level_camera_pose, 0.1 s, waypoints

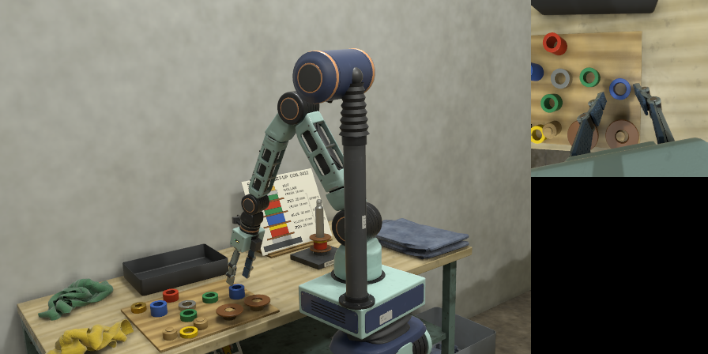R -124 725 1774, -25 94 23, 67 0 74, 63. Base. Camera 1674, -1 22 98, 100 5 0
R469681693475594523567500574063 B500500500

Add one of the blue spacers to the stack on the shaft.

R467690694475594523567500574063
